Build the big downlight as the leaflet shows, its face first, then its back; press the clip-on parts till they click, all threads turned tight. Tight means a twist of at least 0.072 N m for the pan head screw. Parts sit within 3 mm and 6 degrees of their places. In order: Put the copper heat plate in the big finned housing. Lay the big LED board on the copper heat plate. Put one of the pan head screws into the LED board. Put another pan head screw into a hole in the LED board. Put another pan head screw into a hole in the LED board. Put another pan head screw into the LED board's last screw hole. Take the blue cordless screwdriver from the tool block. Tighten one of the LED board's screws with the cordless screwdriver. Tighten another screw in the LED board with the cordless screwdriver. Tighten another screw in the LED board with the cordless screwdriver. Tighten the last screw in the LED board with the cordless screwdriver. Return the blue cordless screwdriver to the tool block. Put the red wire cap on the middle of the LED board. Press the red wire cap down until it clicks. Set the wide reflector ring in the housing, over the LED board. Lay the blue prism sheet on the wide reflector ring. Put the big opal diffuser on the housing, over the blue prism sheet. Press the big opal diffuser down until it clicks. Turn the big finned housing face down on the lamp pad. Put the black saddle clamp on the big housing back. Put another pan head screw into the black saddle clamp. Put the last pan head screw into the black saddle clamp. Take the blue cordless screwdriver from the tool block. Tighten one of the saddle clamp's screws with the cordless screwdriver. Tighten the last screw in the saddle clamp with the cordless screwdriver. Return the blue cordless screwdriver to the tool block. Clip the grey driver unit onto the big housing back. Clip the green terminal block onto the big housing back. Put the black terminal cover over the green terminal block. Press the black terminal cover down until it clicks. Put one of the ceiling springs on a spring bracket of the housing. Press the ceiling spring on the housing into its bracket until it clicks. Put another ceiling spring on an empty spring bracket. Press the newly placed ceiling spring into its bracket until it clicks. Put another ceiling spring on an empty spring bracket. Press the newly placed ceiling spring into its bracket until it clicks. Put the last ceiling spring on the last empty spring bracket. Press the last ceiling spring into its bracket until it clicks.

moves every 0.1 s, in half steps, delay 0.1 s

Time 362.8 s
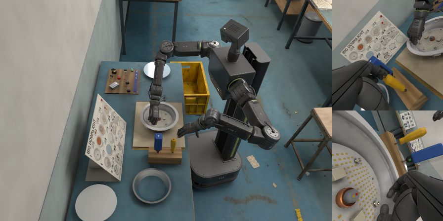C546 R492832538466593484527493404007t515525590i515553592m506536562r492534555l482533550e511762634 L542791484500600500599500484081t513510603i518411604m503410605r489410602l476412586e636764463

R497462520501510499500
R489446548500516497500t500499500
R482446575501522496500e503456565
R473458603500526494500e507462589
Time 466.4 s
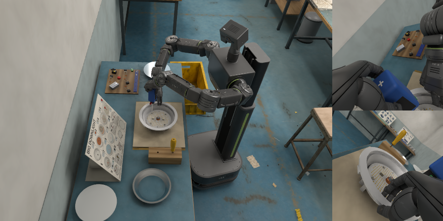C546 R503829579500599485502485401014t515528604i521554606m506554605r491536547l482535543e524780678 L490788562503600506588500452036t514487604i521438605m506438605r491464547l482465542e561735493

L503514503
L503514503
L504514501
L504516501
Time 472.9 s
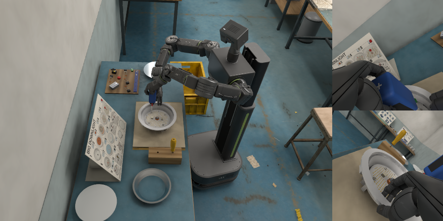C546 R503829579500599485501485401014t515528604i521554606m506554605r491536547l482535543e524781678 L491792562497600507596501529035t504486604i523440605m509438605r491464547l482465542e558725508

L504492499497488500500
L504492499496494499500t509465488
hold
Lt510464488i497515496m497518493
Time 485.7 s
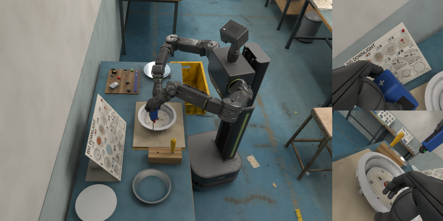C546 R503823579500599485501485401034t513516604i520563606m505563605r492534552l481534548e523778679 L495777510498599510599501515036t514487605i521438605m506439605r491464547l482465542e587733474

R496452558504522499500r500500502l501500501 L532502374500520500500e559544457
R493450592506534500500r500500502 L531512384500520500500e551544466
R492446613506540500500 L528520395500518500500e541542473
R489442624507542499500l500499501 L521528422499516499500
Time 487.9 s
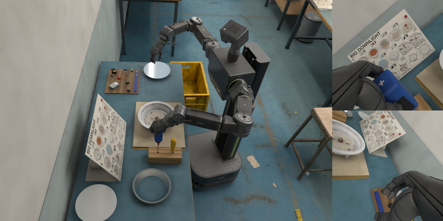C546 R496791643500600500425500434034t513516604i520563606m505563605r492534555l482533550e563761712 L501784483500599510600500498036t514487605i521438605m506439605r491464547l482465542e599745465

L504504496503500500500
L503504497
L503506497
L503508500501500501500
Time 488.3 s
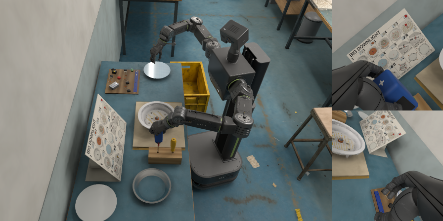C546 R496791643500600500425500434034t513516604i520563606m505563605r492534555l482533550e563761712 L501785482500599511600500498036t514487605i521438605m506439605r491464547l482465542e599745465

L503508500
L504508501
L503508500
L501508501
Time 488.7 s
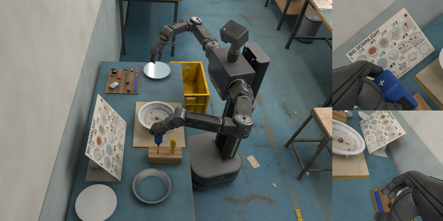C546 R496791643500600500425500434034t513516604i520563606m505563605r492534555l482533550e563761712 L501787482499599512600501498036t514487605i521438605m506439605r491464547l482465542e599746465

L501508501
L501506501
hold
hold
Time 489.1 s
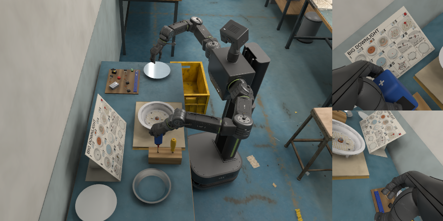C546 R496791643500600500425500434034t513516604i520563606m505563605r492534555l482533550e563761712 L501789482499599512600501498036t514487605i521438605m506439605r491464547l482465542e599747465

hold
R487508504500506500500 L504516501
R467522507500514500500 L504538501
R441540511500524500500 L504554501
R421552514500532500500 L501556501e496512499
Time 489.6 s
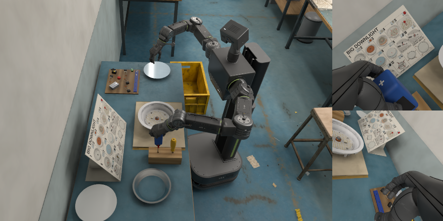C546 R492794643500600500422500438034t513516604i520563606m505563605r492534555l482533550e561762711 L502793482499599512600501498036t514487605i521438605m506439605r491464547l482465542e599749464

R405562519501538501500 L501544501
R398568520501542501500 L501530501
R394570521500544503500e433518468 L504520501
R394570521500544503500e432516461 L504516501t502471492i499513497m499512496
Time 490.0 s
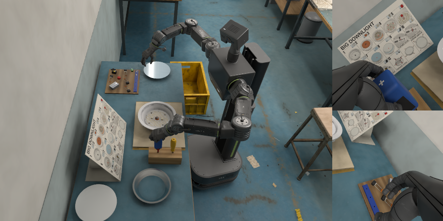C546 R476804646501600500410501456034t513516604i520563606m505563605r492534555l482533550e551765707 L501801482499599512600501498036t514487605i521438605m506439605r491464547l482465542e599750464

R393568520501544504500e433522456 L503510500t501490499i500505499m499504499
R393570520503544503500e428524448 Lt500501500i500499500m500499500
R393572520503546503500 Lt500501500i500499500m500499500
R391572521500546503500 Lt500501500i500498500m500498500
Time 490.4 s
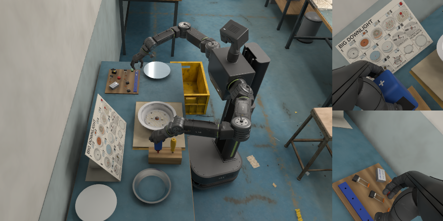C546 R458816650501600500402501480034t513516604i520563606m505563605r492534555l482533550e539768699 L501803482499599512600501498040t514489605i521437605m506438605r491464547l482465542e599750464

R391570521501546504500 L503490503t500501500i500498500m500498500
R394570521501544504500 L503482500t500505499i500495500m500495500r500501501l500500501
R401564517503542503500 L503468500t500506500i499492500m500492500l501502502
R411558516503538503500 L503456500t499504500i499494500m499493500r500501505l500501503
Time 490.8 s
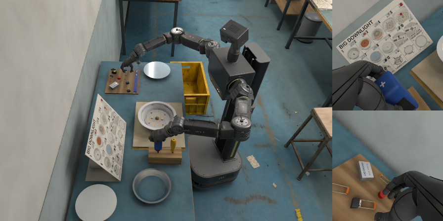C546 R439828653501600500400501506034t513516604i520563606m505563605r492534555l482533550e527774686 L501801482499599512600501498046t513492604i521433605m506434606r491465547l481465543e599750464

R431544513503530503500 L503442500t499500500l501501505
R451532510501522504500 L507432501l500501505
R475518506 L528430503497502500500r501502503l500500503
L557440506494506500500r500501503
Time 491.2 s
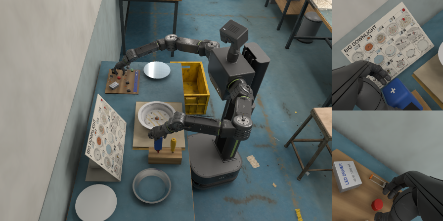C546 R428836655501600500402501522034t513516604i520563606m505563605r492534555l482533550e521778674 L502791482499599512600501498053t513494604i520428605m505428605r491465552l482467548e601748464

R499500501 L589464507493510499500l501500501
L613490508490512499500r500499502
L627512508490512499500
L630524508490512499500r500500501l500500501
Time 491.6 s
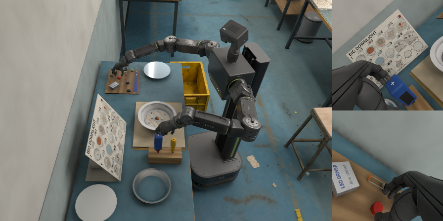C546 R427837655500600500403500523034t513516604i520563606m505563605r492534555l482533550e521778673 L516786483499600507600501493053t513494604i520428605m505428605r492466555l482467549e615752462

L622526508490512499500
L609526507492510497500
L586520507494508497500
L562514506496506499500
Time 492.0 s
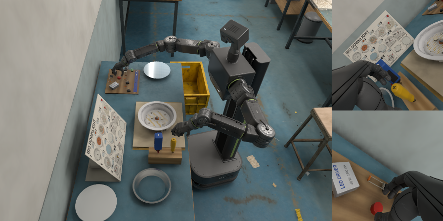C546 R427837655500600500403500523034t513516604i520563606m505563605r492534555l482533550e521779673 L536790484499600501599501487053t513494604i520428605m505428605r492466556l482467550e632762462

L538508504
hold
hold
hold
